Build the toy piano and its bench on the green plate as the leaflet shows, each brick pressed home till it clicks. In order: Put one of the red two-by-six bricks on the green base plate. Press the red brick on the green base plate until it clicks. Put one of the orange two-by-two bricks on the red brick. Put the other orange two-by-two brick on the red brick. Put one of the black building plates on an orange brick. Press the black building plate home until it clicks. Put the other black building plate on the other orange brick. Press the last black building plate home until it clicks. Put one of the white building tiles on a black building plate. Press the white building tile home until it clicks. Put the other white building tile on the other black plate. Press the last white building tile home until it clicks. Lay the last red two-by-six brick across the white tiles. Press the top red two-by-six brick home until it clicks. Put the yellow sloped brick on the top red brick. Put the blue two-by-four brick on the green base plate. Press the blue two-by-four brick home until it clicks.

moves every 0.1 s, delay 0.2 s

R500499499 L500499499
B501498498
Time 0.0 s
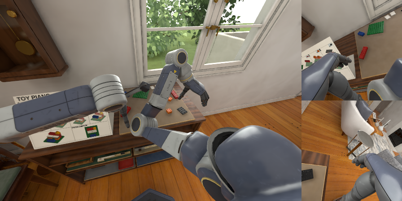C542 R552589352500600502598501479096t515488623i521606624m504606625r487607622l472604602e493593314 L469588324507600501549498413096t515512623i521394624m504394625r487393622l472396602e405544274 E472542

B504492493
B507483486
B510475480
L504501502 B513467473
B516460467
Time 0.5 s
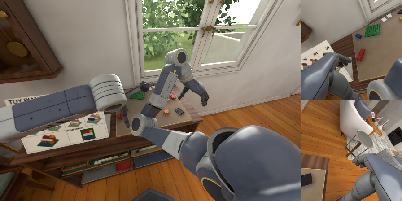C542 R553589353500600503598500479096t515488623i521606624m504606625r487607622l472604602e492593314 L469588325508600502549498413096t515512623i521394624m504394625r487393622l472396602e405544273 E472542

B519454462
B521449458
B522444455
B522440452
B523438449
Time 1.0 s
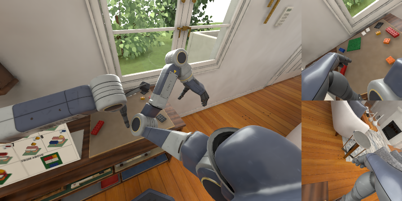C542 R553589353500600502598501479096t515488623i521606624m504606625r487607622l472604602e490593311 L469588324507600501549498413096t515512623i521394624m504394625r487393622l472396602e403544270 E472542

B524437448
B524437449
B524438450
B523441451
B522444453
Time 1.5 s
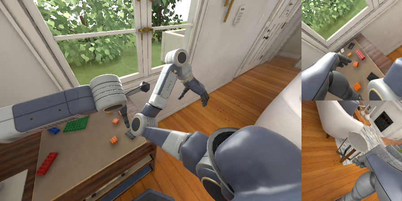C542 R553589352500600502598501479096t515488623i521606624m504606625r487607622l472604602e489593310 L469588324507600501549498413096t515512623i521394624m504394625r487393622l472396602e402544268 E472542

B520448457
B519453462
B516460467
B514467472
B511474478
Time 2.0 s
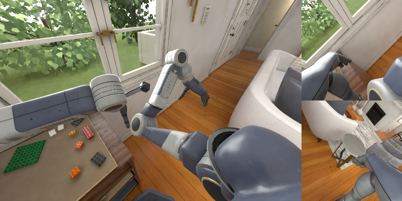C542 R552589352499600502598501479096t515488623i521606624m504606625r487607622l472604602e489593311 L469588324507600501549498413096t515512623i521394624m504394625r487393622l472396602e402544270 E472542

B508482485
B504490492
hold
hold
hold
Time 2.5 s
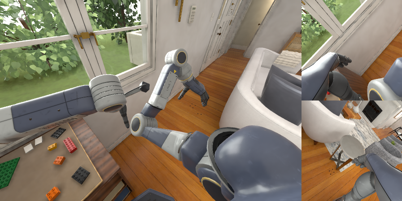C542 R552589352499600502598501479096t515488623i521606624m504606625r487607622l472604602e492593313 L468588324507600501549498413096t515512623i521394624m504394625r487393622l472396602e404544273 E472542

hold
hold
hold
hold
hold
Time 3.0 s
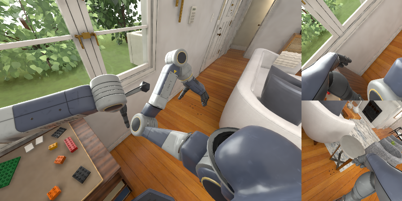C542 R552589353500600502598501479096t515488623i521606624m504606625r487607622l472604602e492593314 L469588324507600501549498413096t515512623i521394624m504394625r487393622l472396602e405544274 E472542

E501500
E513500
E537501
E568501
E599501
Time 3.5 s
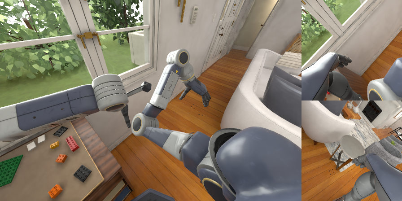C542 R556589351500600502597501476096t515488623i521606624m504606625r487607622l472604602e495593314 L472588325507600501547498412096t515512623i521394624m504394625r487393622l472396602e406544277 E474542

E625502
E642502
E650502
E647502
E634502
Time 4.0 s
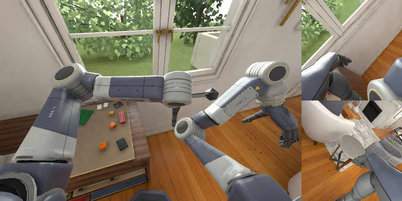C542 R615589297501600502566501425096t515488623i521606624m504606625r487607622l472604602e544593302 L531588324506600497488498401096t515512623i521394624m504394625r487393622l472396602e450544322 E508542

E612502
E582501
E549501
hold
hold
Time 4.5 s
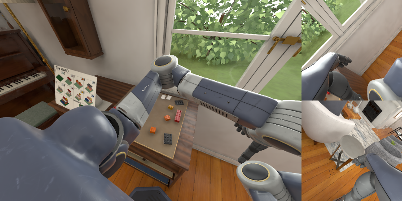C543 R632589215502600501507501400096t515488623i521606624m504606625r487607622l472604602e578593261 L581588287503600494431498428096t515512623i521394624m504394625r487393622l472396602e515544334 E545543

hold
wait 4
Li499500500m500507500r500502500
Li497500500m500533494r500520501l501508504
Li495500500m501555473r501552487l503537506
Li495500500m502550457r502562457l507561486
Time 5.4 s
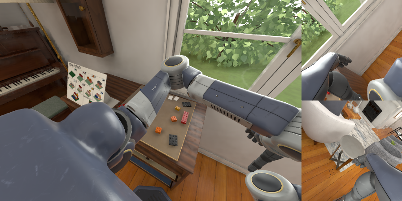C543 R631589208502600501502501400096t515488623i521606624m504606625r487607622l472604602e580593257 L584588283503600493427498431096t515512623i521394624m504395625r487394622l472396602e520544333 E548543

Lm502527461r502541447l506553460
Ll505526456
Lm500502493r501501488l501504474
Lm500501495r500500498l500500492
Lr500500498
